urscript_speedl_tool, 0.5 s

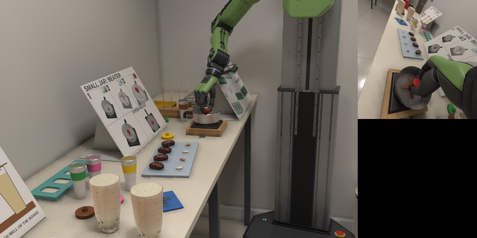R 97 417 1540, 0 100 0, -72 0 -69, 12, tips 16 29 124, 15 68 125, 7 44 70, -10 41 62. Base. Camera 510, -1 28 96, 100 5 0

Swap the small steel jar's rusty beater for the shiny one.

speedl(in_tool([0.000, 0.000, 0.000, 0.00, 0.00, 0.00]), a=5)
rq_move(255)
set_thumb([-0.011, 0.017, -0.003])
set_index([0.006, -0.016, -0.006])
set_middle([0.000, 0.000, 0.000])
set_ring([0.000, 0.000, 0.000])
set_base([0.000, 0.000, 0.000])
